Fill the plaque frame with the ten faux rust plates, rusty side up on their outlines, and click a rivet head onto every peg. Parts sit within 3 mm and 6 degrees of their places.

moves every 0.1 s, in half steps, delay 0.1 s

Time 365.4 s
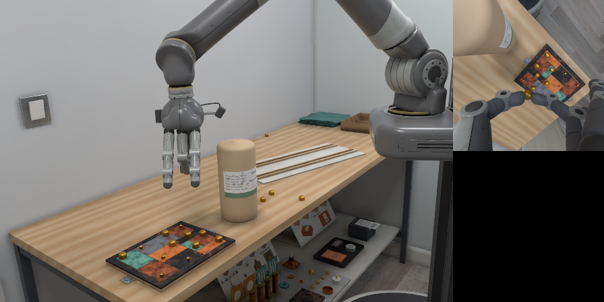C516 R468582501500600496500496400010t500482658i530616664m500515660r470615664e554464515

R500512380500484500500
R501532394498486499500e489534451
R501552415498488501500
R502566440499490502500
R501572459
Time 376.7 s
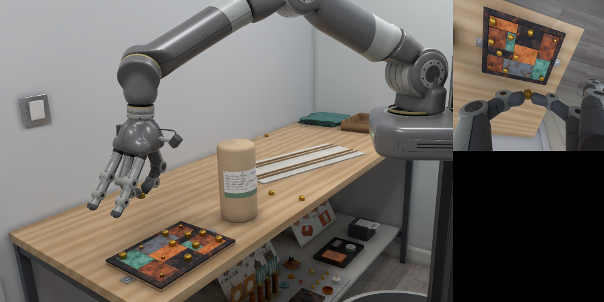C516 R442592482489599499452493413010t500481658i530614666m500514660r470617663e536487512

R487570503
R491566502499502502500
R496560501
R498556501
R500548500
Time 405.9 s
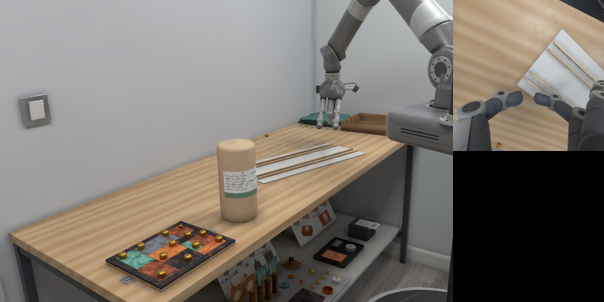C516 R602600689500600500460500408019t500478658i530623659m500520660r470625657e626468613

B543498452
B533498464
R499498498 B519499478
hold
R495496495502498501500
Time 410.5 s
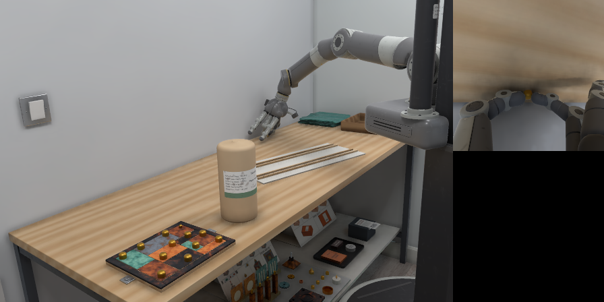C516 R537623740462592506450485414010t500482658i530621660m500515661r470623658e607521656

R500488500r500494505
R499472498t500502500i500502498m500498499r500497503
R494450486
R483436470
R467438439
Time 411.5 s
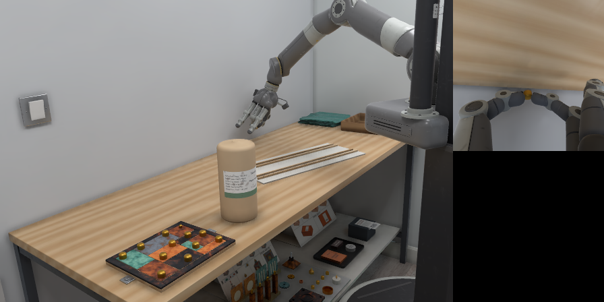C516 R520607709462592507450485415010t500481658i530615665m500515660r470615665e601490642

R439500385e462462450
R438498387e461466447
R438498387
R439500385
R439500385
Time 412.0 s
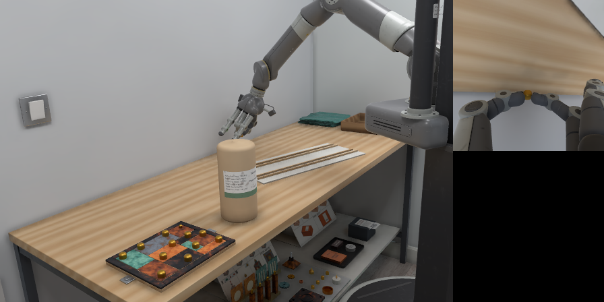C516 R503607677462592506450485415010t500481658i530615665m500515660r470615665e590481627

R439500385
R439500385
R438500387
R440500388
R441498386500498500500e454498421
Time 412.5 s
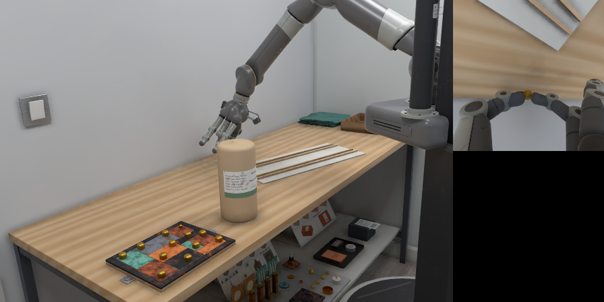C516 R487607648462592506450485415010t500481658i530615665m500515660r470615665e580478613

R441498384
R441498384501496498500
R445500385502492499500
R448500382502488499500
R453500379501484496500
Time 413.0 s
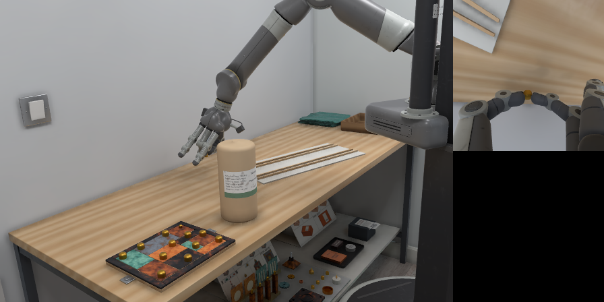C516 R471607616463593505454486412010t500481658i530615665m500515660r470615665e569478591

R457500378502480494500
R461500379504476495500
R466498376502472494500
R473500374502464492500e482522453
R477500375502458492500e483524458
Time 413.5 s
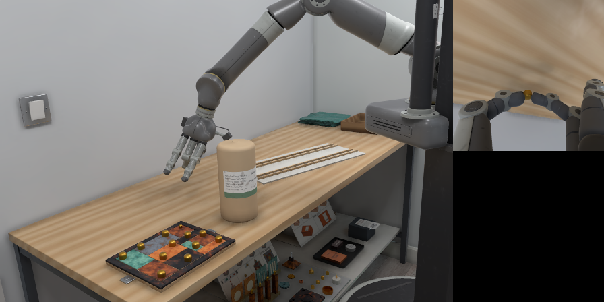C516 R461607582468595499475490404010t500481658i530615665m500515660r470615665e563483575

R484500373500452494500e486524469
R492498373500446494500e487524480
R501498378500440494500e485526487
R507500379497434495500e486528492
R510500384494432498500
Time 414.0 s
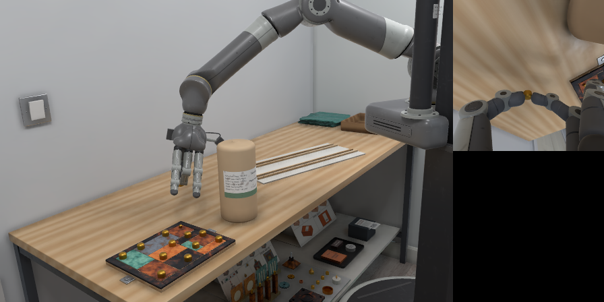C516 R458607547478597486525492404010t500481658i530615665m500515660r470615665e559490566

R510500389492434500500
R512504391491438502500
R510510397491442504500
R509520409491448504500
R506530425491456504500
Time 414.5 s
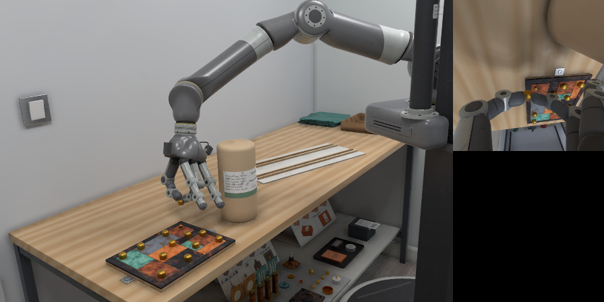C516 R461609516491595470575487436010t500481658i530615665m500515660r470615665e554500564

R505536454495472503500
R502534480497488503500
R502518494
R500506500
R500498500
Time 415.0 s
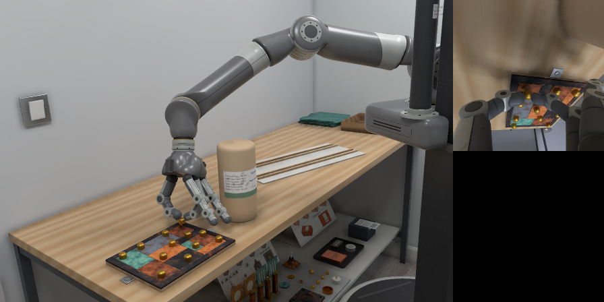C516 R462616507494594466586487451010t500481658i530615665m500515660r470615665e551510561

hold
R499500502t500502499m500496498
R496504505498500499500t500504498i500503498m500493496r500503498
R492508508496500499500t500506497i500499500m500490494r500499500
R494510507i500497502r500497502
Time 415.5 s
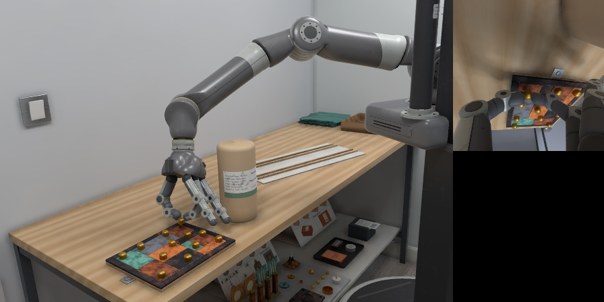C516 R462617508494593465586487451010t500482658i530616665m500515660r470616664e551511562

R499512502i500495504r500494504
R500510500i500492505r500492505
R500510500504500501500i500492505r500492505
R501506498518500501500r500492505
R501502496531502500500i500494503m500489495r500492505
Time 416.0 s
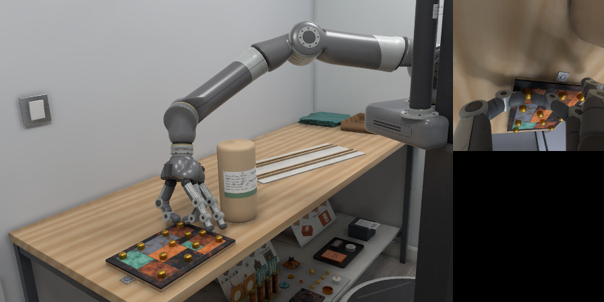C516 R461620509494594466586487450010t500482658i530606671m500515660r470607670e550514562

R501508496525502501500i500494503r500493504
R500516500
R500522500i500494503m500490495
R500526500
hold
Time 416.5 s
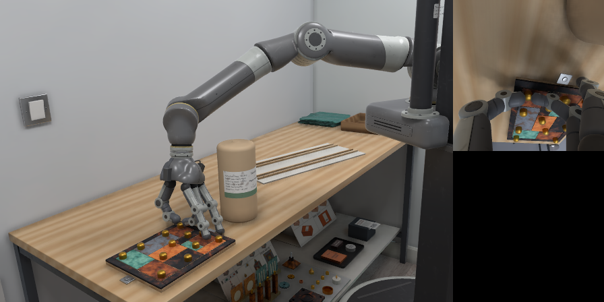C516 R461621508493598479586495449010t500482657i530599675m500515659r470599675e551514553

R502524501i500497501r500498500
hold
Rr500498501
R502522501t500504499m500491498r500498501
R502514501t500501500i500500501m500497500r500500501
R502506499t500499500i500501500m500501500r500501500
R502500499t500498500m500502500
R502492501t500496500m500504500
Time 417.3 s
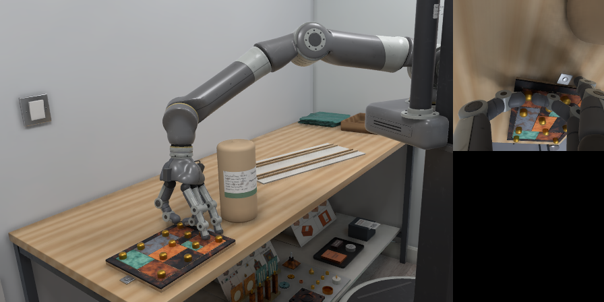C516 R461621508494598480586495449010t500482656i530596676m500516659r470597676e551514553

Rt500497500
R500494500t500497500i500508496r500508495
Rt500498501i500516491m500502501r500514491
Ri500517490r500516490
R500496500i500515490r500516489
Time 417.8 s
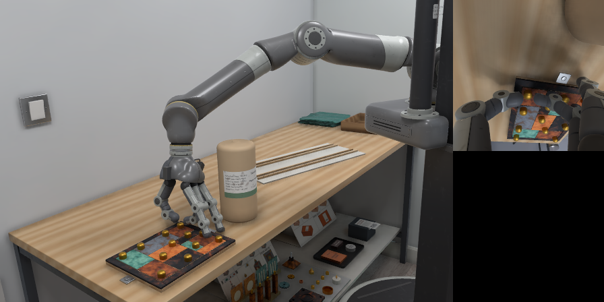C516 R461620508494598480586495449018t500478657i530607671m500520659r470606670e551514553

R500484500t500499501i500512491r500513491
R502464501t500496501i500510492m500504501r500510492
R504434501t500490501i500507494m500510500r500506495e511456497
R506412502i500504496
R510402503m500507500r500504496
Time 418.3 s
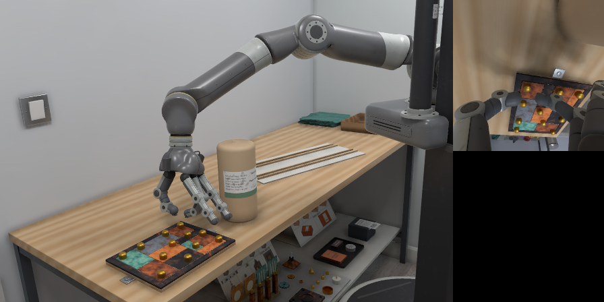C516 R461612509494598480586495449026t500475658i530623659m500524660r470621660e553508553

R517408507i500503497
R515428506t500498500i500503497
R512454503i500503497r500503497
R506480502i500503497
R502494501i500503497
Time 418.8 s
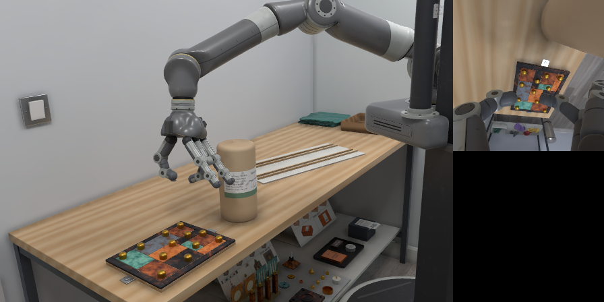C516 R465590509493598480586495449040t500467658i530621661m500530660r470621660e558493555

Ri500503497r500503497
hold
Ri500503497
Ri500503497r500503497
Ri500506494
Rr500503497
Rr500503497
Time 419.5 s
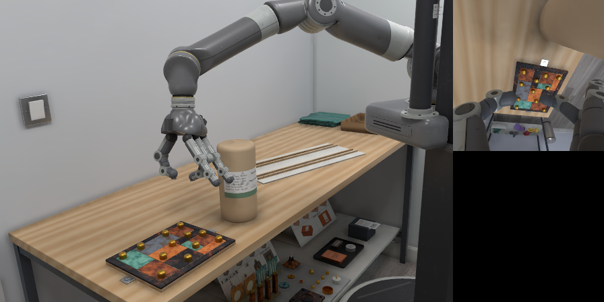C516 R465590509494598480586495449040t500467658i530619662m500530660r470618663e558493555

Rr500503497
Rr500503497
hold
Rr500505496
Rr500506495
hold
Rr500505496
Rr500505496
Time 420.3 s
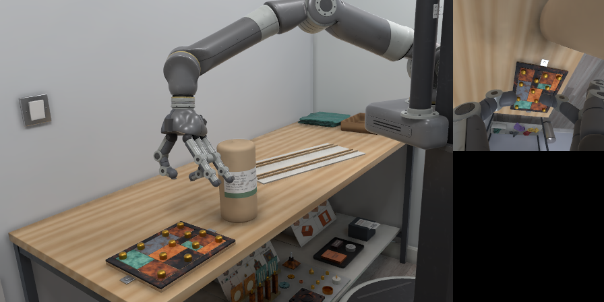C516 R465590509494598480586495449040t500467658i530619662m500530660r470619662e558493555

Rr500505496
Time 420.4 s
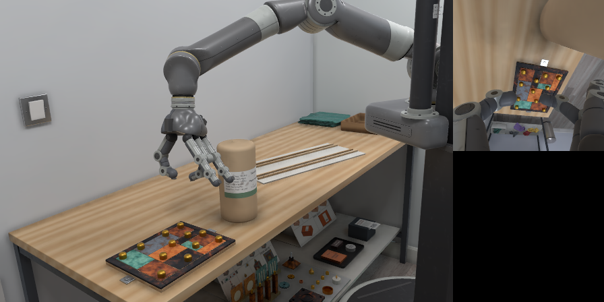C516 R465590509494598480586495449040t500467658i530619662m500530660r470619662e558493555

Rr500503497
done
